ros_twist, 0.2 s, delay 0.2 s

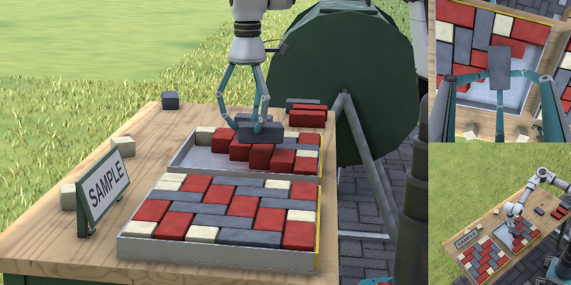R 525 85 111, -3 0 -100, 61 79 -2, 49, tips 0 -33 198, 29 16 199, -23 14 198. Base. Camera 905 1600 518, -19 -94 -28, -98 19 2

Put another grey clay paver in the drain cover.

twist: {linear: {x: 0.003, y: 0.122, z: -0.025}, angular: {x: 0.02, y: 0.01, z: -0.32}}
gripper: {position: 0.033}
thumb: {thumb_x: 0.000, thumb_y: 0.000, thumb_z: 0.000}
index: {index_x: 0.000, index_y: 0.000, index_z: 0.000}
middle: {middle_x: 0.000, middle_y: 0.000, middle_z: 0.000}
cmd_vel: {linear: {x: 0.000, y: 0.000}, angular: {z: 0.00}}
